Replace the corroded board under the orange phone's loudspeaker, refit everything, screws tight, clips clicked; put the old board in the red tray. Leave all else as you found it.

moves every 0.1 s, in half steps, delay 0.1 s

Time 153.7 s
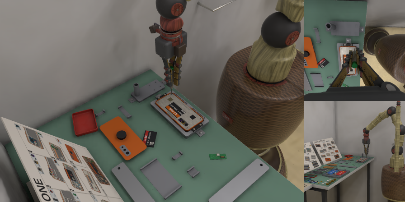C546 R507654422501600500567500574010e588529455

R502502504498382501500
R502502504498390501500
R504502503498430501500
R504502503500472500500
hold
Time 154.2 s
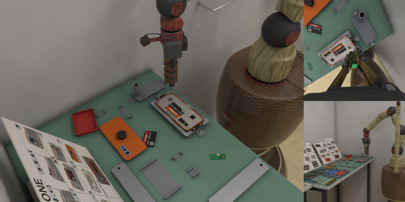C546 R507654422501600500489500599010e589529455

hold
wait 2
R501494502
R501488502500508500500
R501486502500548500500
R501492502501590502500
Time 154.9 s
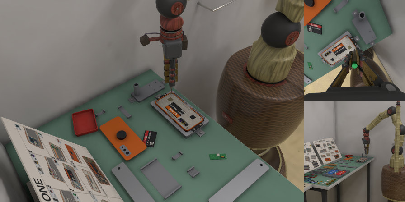C546 R507653422501600500495500600010e589528455

R498496501501612502500
R498498501500616500500
R498496501502616499500
R501496502502616499500
R501498502503616501500
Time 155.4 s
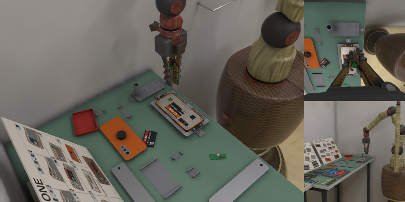C546 R507652422501600500583499556010e589528455

R502498504501618502500
R499496503500618500500
R499496503500616500500
R499498503502616499500
R502498504502616499500
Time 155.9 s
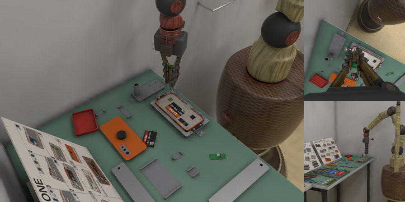C546 R506652422500600500588500453010e589528455

R502496504501616502500
R502496504501616502500
R502498504500616500500
R501498502500616500500
R501498502500618500500
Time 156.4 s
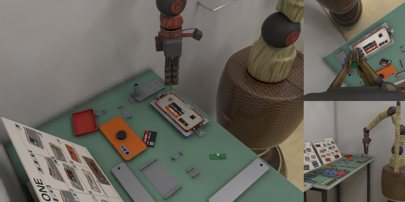C546 R507653423500600500500500400010e589528455

R504496503503618501500
R504496503502616499500
R503496501500616500500
R503498501501616502500
R504498503501608502500
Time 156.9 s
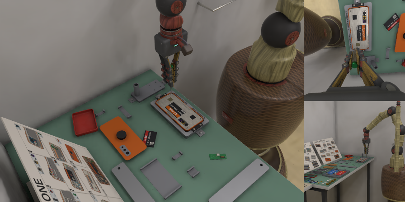C546 R507652423501600500411501454010e589528455

R504504503500568500500
R504510503500520500500
R501508502500464500500
R501502502500420500500
R499502503498400501500
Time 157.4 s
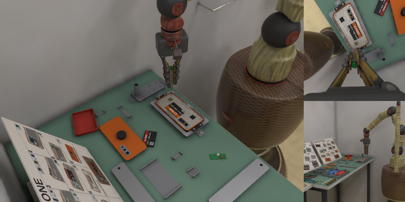C546 R507654423500600501404500474010e589528455

R499502503497396499500
R501502502499396498500
R500502500500394500500
R501502502498394501500
R501502502498396501500
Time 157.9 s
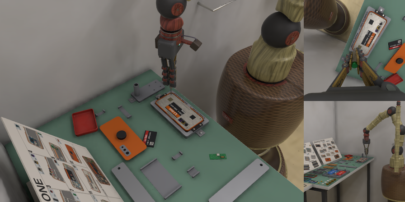C546 R507654423500600500466500406010e589529455

R503502501500396500500
R503502501500396500500
R503502501499396498500
R501502502499402498500
R501500502499438498500
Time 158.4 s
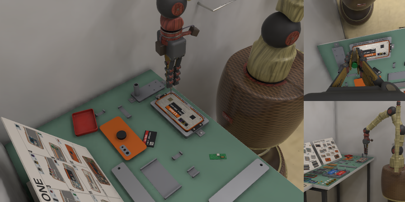C546 R507654422500600500556500417010e589529455

R501498502500476500500
R501486502
R501476502
R501478502
hold
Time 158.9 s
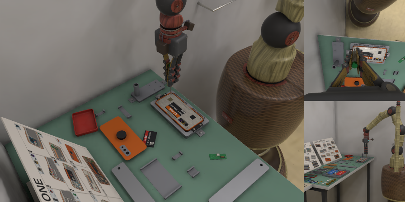C546 R506651422500600500570500429010e590528455

hold
hold
hold
R504496503
hold
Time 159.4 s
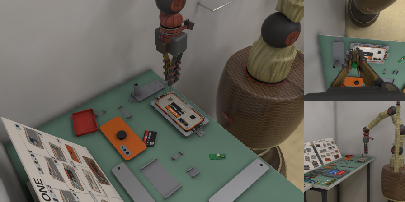C546 R506651422500600500570500429010e590528455

hold
R496474502500502500500
R488452504500504500500
R463442508500506500500
R436452511500508500500
